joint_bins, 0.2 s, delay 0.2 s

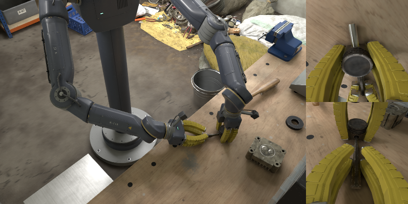R joints 56 20 -74 68 -65 25 -73, 748 66 904, 39 87 -31, 91 -41 0, 12. L joints 75 10 -77 40 -140 103 63, 781 146 888, 0 0 -100, 91 -41 0, 39. Camera 1182 -435 1824, -57 34 -75, 51 86 0

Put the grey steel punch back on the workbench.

134 144 114 144 124 104 161 0 128 128 128 128 128 128 128 68
